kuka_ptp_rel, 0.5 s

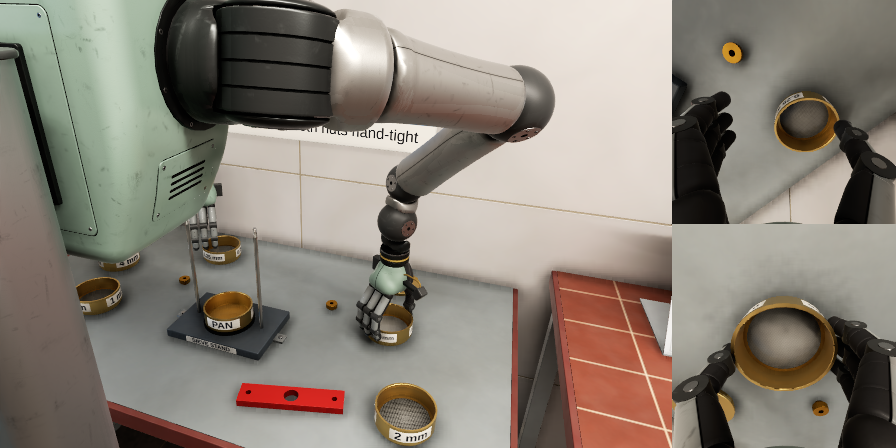R joints 80 43 -123 93 -49 -9 -6, 473 -283 36, 0 0 -100, -82 57 0, 96, tips 0 -57 146, 23 51 147, 0 56 147, -23 52 147. L joints 89 29 -125 76 -55 7 -5, 581 244 101, -1 1 -100, 82 57 0, 109, tips 0 64 145, 23 -62 147, 0 -63 147, -23 -62 147. Torso joints 861. Base. Camera -329 -433 650, 85 29 -43, 33 -94 1

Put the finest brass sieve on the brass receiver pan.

R: PTP_REL {A1 6.43, A2 2.95, A3 0.46, A4 6.85, A5 -5.16, A6 1.01, A7 3.19}
R: GRIP(81.6)
L: PTP_REL {A1 0.05, A2 0.09, A3 0.01, A4 0.16, A5 -0.01, A6 -0.07, A7 0.04}
L: GRIP(108.7)
